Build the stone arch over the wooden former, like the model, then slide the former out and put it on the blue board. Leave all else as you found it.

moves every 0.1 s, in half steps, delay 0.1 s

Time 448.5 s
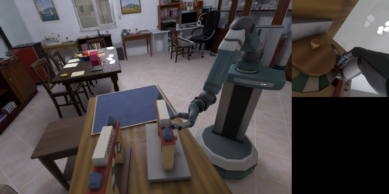C532 R515605366400503495505500400021t515529625i524565625m506565625e607529433

hold
hold
R513500500t500495500i500506500m500506500
R525500501500498500500
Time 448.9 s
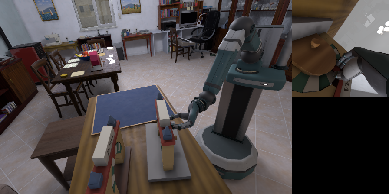C532 R515605366400504495505500400021t515529625i524565625m506565625e607530433

R539502503501496498500
R543510502501496498500
R527536502500498492500
R504560501500500485500
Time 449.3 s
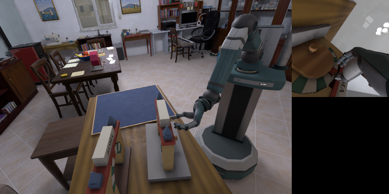C532 R522606366400505492508500400031t515524625i524570625m506571625e609527432

R491568502501502484500
R491562503502502486500
R493554502501502490500
R494548500
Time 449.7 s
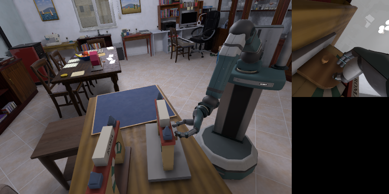C532 R522622367402516493507500400032t515524625i524570625m506571625e605535429

R494542500501500498500
R494532500
R496524501
R498518499500500500500
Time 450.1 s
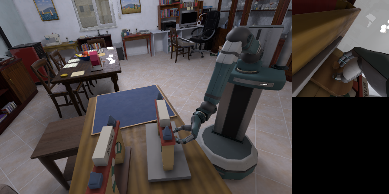C532 R521629367402517494506500400032t515524625i524570625m506571625e603540428

R498510499
hold
hold
hold
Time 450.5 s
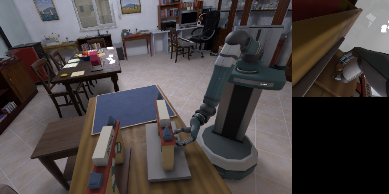C532 R520632367402517494506500400032t515524625i524570625m506571625e602542427

Rt500507500i500490500m500490500
hold
Rt500507500i500495500m500495500
Rt500502500m500499500
Rt501504498i500499499m500499499
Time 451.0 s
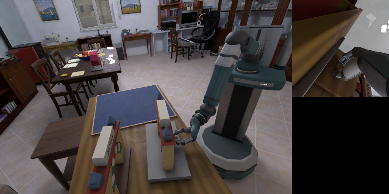C532 R520632367402517494506500400017t515531625i524564625m506563625e602542427

Rt501508497i499495499m500495498
Rt501510497i499494499m500494498
Rt500506499m500497499
R502500501t500503499i500497499
R506498500t500504499i500497499
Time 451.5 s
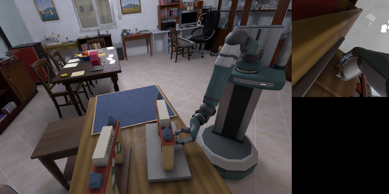C532 R520632367402517494506500400010t515535623i523562625m507559624e602542427

R508498500t501505499i500496499
R508498500499500498500t501506499m500499500
R508500500
R508500500500500500500t501507498i499494498m500497499
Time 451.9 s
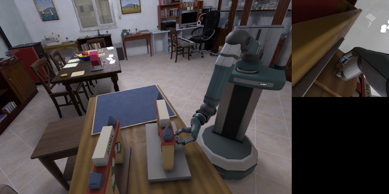C532 R521632367402518494506499400009t515536623i524562625m507559624e603541427

R506500502t501506498
R504500501t501505499i499494499m500498500
R502500501500500500500t501504499i499495499m500499500
Ri499496499
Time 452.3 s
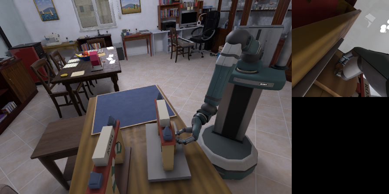C532 R522632367402518493507500400008t515536623i524561625m507558624e603541427

Rt501503499i499497499m500501500
Rt500501499i500498499
Rt500501500i501500500m500499500
Rt500498500i500502500m500502500
Rt500496500i500504500m500504500
Rt500489501i500509500m500511501
Rt500488501i499508500m500511501
hold
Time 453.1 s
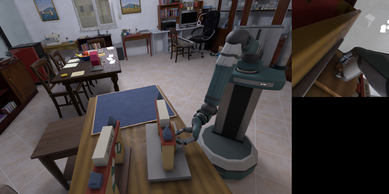C532 R522632367402518493507500400017t515531624i525565625m507562624e603541427

Rt500493500
hold
hold
Rt501500500i500499500
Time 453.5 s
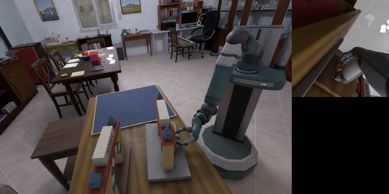C532 R522632367402518493507500400035t515521624i524571625m507570625e603541427

Rt500502500
R502494501t500506500i500498500m500498500
R504482501t500510498i500496499m500497499
R506468500t500501500i500501500m500500501
R506456500499500502500
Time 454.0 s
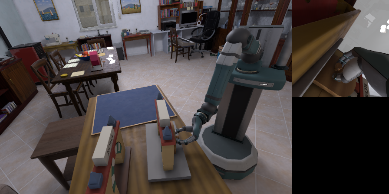C532 R523630367402518493507500400028t515526624i524569625m507569625e604539428

R506448500500498506500m500502501
R506444500500498508500i500501500
R507442498499498510500
R506448500498498512500
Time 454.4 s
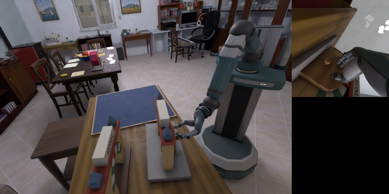C532 R524619367401514492508500400031t515524624i524571625m507570626e607532430

R504454499498498512500
R502462501500500508500
R502470501500500506500
R502478501500500506500
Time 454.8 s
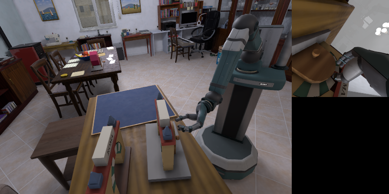C532 R525609366401507491509499400031t515524624i524571625m507570626e610527432

R502484499
hold
hold
hold
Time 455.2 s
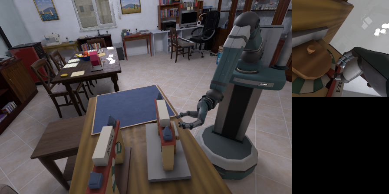C532 R526605366401504491509500400031t515524624i524571625m507570626e611525433

R495502496t500505500i500496500m500495500
R492502493
R488502490i500496500
R488502490t500501500i500499500
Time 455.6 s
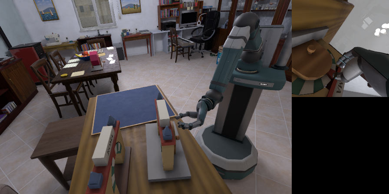C532 R525605366400504491509500400025t515527624i524568625m507567626e611526432

R488502490t500505499i500497500m500497499
R486502490t500501500i500499500m500498500
R486502492t500505499i500497499m500497499
R487502494t500498501i501500500m500501500
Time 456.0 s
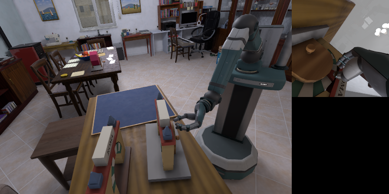C532 R522606364400504491509500400019t515531624i524565625m507564625e609528431

R487500496
R486500498499502502500i500501501
R487498500t500499500
R489500501
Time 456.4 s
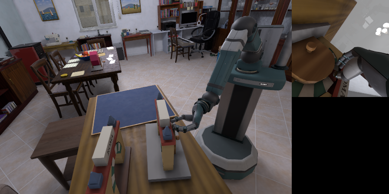C532 R519606363400503492508500400020t515529625i524565625m507564625e608530431

R492500500
R492500498
R492500498
R494500500500500500500
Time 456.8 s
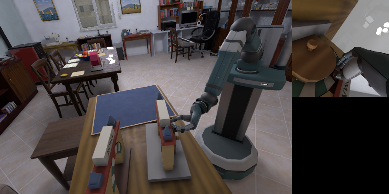C532 R517606363400503493507500400021t515529624i524565626m507565625e607530431

R496500501
hold
hold
hold
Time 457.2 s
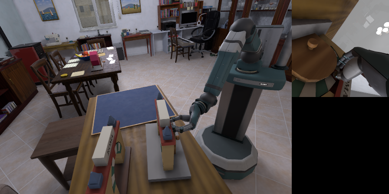C532 R516606363400503493507500400021t515529624i524565626m507565625e607531431

R513500500t500494500i500505499m500506500
R525500501500498500500i500505500
R539500503500496500500
R547508504500496500500
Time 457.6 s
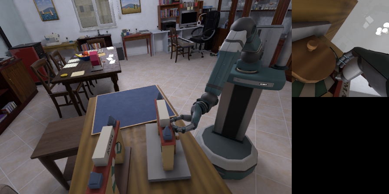C532 R518606363400503492508500400028t515525624i524568625m507569625e608530431

R533534510
R512558514
R497568516501502498500
R492564514
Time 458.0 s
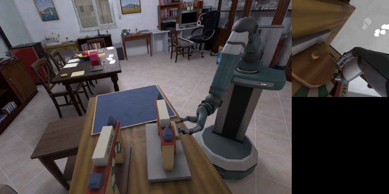C532 R525613365401503490510500400032t515523624i524570626m507570625e608531429

R490556512500502500500
R492550506
R493542502
R494534500500500500500
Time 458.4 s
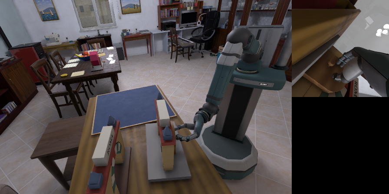C532 R523626367400504492508500400032t515523624i524570626m507570625e603541427

R496526501
R498518499
R498508499500500500500
R500504500
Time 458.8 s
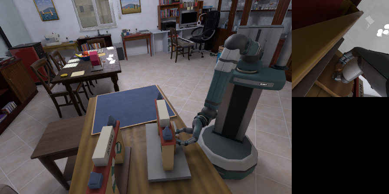C532 R522632367400504492508500400032t515523624i524570626m507570625e601546425

hold
hold
Rt500505500i500494500m500494500
Rm500490500
Rt500505500i500494500m500495500
